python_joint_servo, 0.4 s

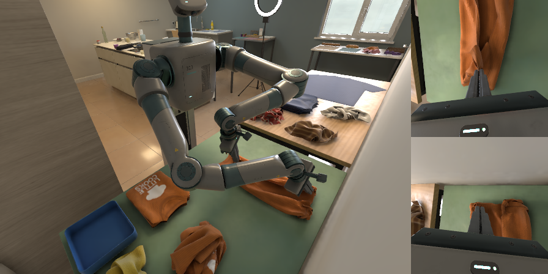R joints 56 19 -65 81 64 -59 55, 714 39 54, 25 54 -80, 0 -83 -56, 2. L joints 84 -2 -105 110 84 -95 129, 402 -46 99, 3 30 -95, 27 -92 -29, 3. Torso joints 718. Base. Camera 782 -616 699, -59 57 -57, 72 70 -4
right.servo_j([0.969, 0.334, -1.133, 1.411, 1.122, -1.036, 0.963])
right.gripper.move(0.002)
left.servo_j([1.466, -0.043, -1.831, 1.916, 1.472, -1.666, 2.254])
left.gripper.move(0.003)
torso.move(0.718)
base.move(0.000, 0.000, 0.000)

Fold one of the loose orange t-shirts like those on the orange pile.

right.servo_j([1.049, 0.241, -1.193, 1.392, 1.029, -1.161, 1.079])
right.gripper.move(0.000)
left.servo_j([1.524, 0.154, -1.798, 2.148, 1.465, -1.643, 2.115])
left.gripper.move(0.000)
